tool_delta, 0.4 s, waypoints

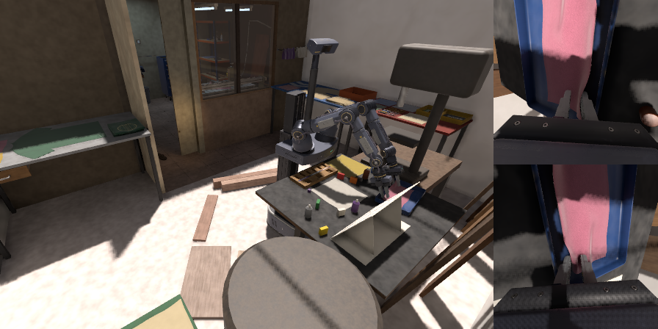R 836 925 1193, 32 88 -35, 60 -48 -64, 18. L 964 925 1311, 32 88 -35, -60 48 65, 18. Base. Camera 1759, 0 51 86, 100 0 0

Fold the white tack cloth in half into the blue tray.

R501501449506500500499 L501499450495500500500 B500500500
